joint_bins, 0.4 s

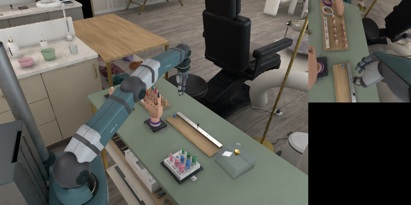R joints -34 60 32 77 -21, 621 381 186, -20 -40 -89, 54 71 -44, 19, tips 15 29 124, 24 64 125, 6 64 125. Torso joints 627. Camera 160 -538 870, 26 76 -59, 94 -33 -1

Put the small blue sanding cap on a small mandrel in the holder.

118 148 137 115 108 50 128 128 128 128 128 128 128 128 128 128
